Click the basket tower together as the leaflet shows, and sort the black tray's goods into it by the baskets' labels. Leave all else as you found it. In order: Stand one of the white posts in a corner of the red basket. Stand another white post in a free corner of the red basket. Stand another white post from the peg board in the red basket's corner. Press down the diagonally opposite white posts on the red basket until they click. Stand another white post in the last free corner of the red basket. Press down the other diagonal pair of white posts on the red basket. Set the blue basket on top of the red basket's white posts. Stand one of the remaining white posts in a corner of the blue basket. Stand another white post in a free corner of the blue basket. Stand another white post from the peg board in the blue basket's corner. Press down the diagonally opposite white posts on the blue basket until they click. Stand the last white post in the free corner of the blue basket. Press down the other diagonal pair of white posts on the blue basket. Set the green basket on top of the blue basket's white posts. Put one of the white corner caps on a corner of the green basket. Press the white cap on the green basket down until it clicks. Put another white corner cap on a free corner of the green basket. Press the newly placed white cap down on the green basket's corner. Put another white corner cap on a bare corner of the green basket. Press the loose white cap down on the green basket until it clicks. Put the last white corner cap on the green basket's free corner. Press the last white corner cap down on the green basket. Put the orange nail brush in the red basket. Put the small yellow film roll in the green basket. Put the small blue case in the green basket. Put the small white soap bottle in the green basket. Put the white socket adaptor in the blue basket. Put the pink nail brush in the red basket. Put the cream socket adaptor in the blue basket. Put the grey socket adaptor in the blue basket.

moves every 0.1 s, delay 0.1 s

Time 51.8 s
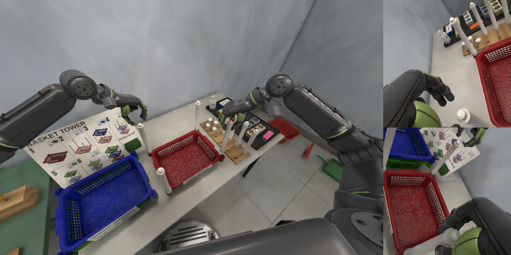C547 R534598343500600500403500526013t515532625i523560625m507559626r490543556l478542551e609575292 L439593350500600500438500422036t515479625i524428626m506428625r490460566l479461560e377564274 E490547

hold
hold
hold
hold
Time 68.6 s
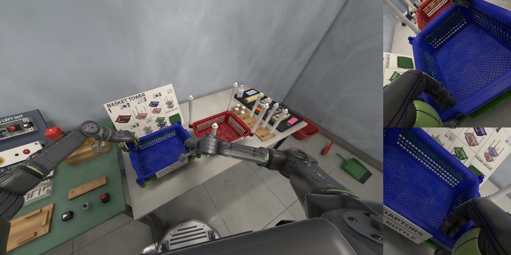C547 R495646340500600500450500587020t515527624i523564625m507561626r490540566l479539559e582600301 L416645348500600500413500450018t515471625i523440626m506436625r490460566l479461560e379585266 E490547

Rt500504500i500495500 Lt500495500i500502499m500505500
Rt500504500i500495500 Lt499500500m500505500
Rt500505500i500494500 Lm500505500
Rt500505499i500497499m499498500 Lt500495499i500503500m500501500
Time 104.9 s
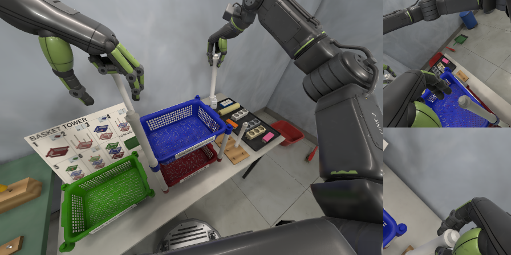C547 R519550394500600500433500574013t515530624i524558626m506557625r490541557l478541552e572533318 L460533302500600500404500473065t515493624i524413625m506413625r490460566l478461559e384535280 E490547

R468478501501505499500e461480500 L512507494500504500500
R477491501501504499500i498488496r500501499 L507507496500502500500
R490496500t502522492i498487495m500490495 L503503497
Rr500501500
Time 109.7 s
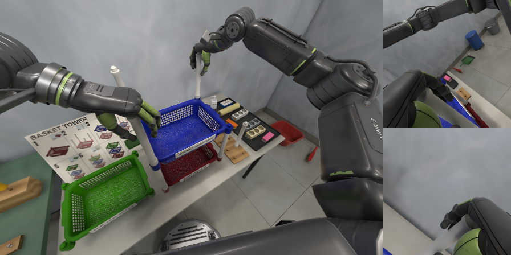C547 R503559393485597519441476577037t515520624i523572625m506572625r490541566l479539560e580540318 L467558301522597506405523480036t515479624i523428625m506427625r490460566l478461560e375559273 E490547

R501520502 L500513502
R502524501 L500515501
R502526502 L500517502
R502527503 L500517503
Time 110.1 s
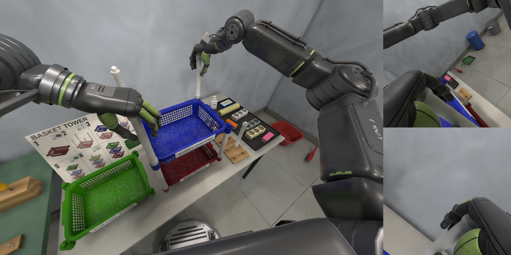C547 R503559394484597520441475577037t515520624i523572625m506572625r490541566l478539560e580541319 L467558302523597506405524480036t515479624i523428625m506427625r490460566l478461560e375560273 E490547

hold
hold
R501510501t500494500i500507500m500507500 L500505501
R500494500 L500492500
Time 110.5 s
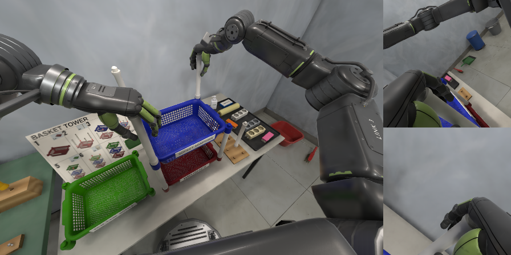C547 R503559394485597519441476577037t515520624i523573625m506572625r490541566l478539560e580541319 L467558302523597506405523480036t515479624i523428625m506427625r490460566l478461560e375560274 E490547

R500476501498500497500m500506500 L500475500499500503500
R500458498497500496500 L500459498499500505500
R501446494495500496500e473466500 L500449495499500507500e515458519
R504446494495500496500e470465499 L499448496499500507500e518456515
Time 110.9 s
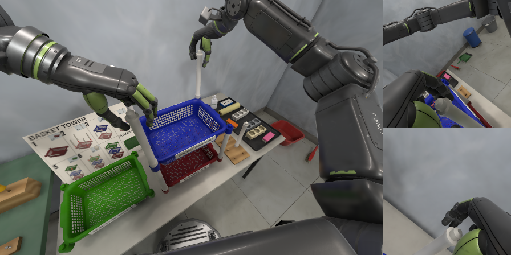C547 R504547392490599513440484578050t514515624i523579625m506579625r490541566l478539560e575534317 L466546301517599503404517480037t515479624i523428625m506427625r490460566l478461560e378552276 E490547

R517465499497499497500e485480498 L497461503499497505500
R533490504499498499500e507498498 L493478511499493502500
R547512507499494499500e523512496 L490492521499491501500
R554526505499489498500 L487499527499490502500
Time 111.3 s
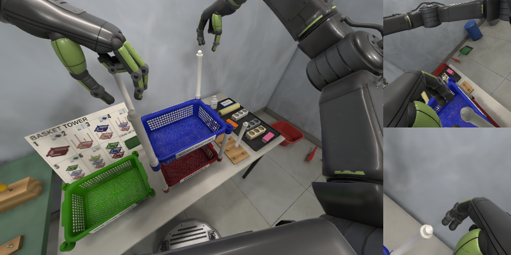C547 R514537393493599509437489577050t515515624i523579625m506579625r490541566l478539560e571526317 L464532304510599503404511473037t515479624i523428625m506427625r490460566l478461560e384538280 E490547

R553535498499487498500 L483502531499488502500
R548541489499487499500 L481503532500487502500
R541546482499487498500 L479504533500487502500
R535549477499488498500e536528483 L479502534499487502500
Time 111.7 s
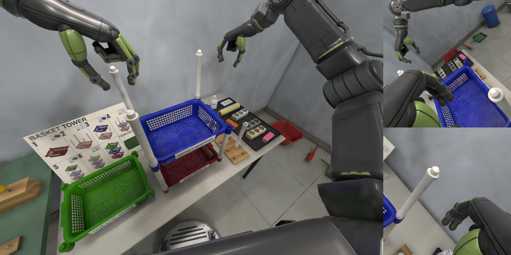C547 R536553390494600506423492564050t515515624i523579625m506579625r490541566l478539560e586537313 L456533318507600502411507456037t515479624i523428625m506427625r490460566l478461560e383538279 E490547

R532551475498488498500 L478500536499486502500
R531551475498487498500 L478498536500486502500
R531551476498487498500 L479496535500487502500
R532551478498487498500 L480495534500487502500
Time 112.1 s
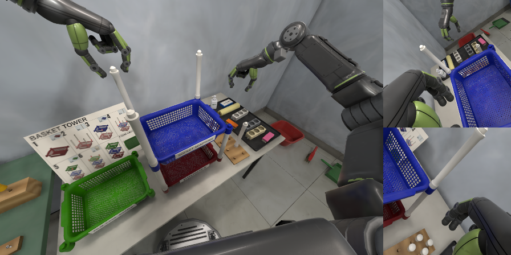C547 R551576380497600503412496548050t515515624i523579625m506579625r490541566l478539560e601549305 L446533335504600501422504438037t515479624i523428625m506427625r490460566l478461560e384537281 E490547

R532551481498488499500 L481496531500488502500e509489505
R530550484499488499500e511513488 L483499527499489502500
R522547488499490498500 L487504520500490502500
R512540492499493499500 L490509514500492501500
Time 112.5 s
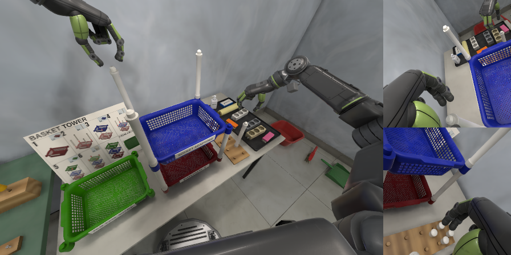C547 R564599372499600501405499531050t515515624i523579625m506579625r490541566l478539560e609558297 L438532349501600500434501425037t515479624i523428625m506427625r490460566l478461560e388533283 E490547

R504524496500496499500 L494507507
R500507498 L497502501
L499499498501500501500
hold
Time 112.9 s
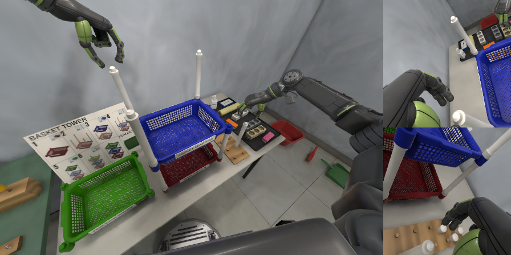C547 R567609371500600500403500526050t515515624i523579625m506579625r490541566l478539560e609561295 L436535352500600500438500422037t515479624i523428625m506427625r490460566l478461560e388533283 E490547

R500498499
hold
hold
R498498499
